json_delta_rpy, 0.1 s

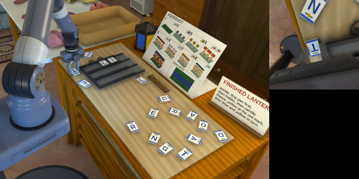R 414 265 25, -1 -1 -100, 100 -8 -1, 34. Base. Camera -203 -763 878, 56 53 -64, 72 -69 6

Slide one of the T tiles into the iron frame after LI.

{"arm": {"position": {"x": 0.9, "y": -0.3, "z": 7.4}, "rotation": {"roll": 0.2, "pitch": -0.1, "yaw": -2.3}, "grip": 0.00}}
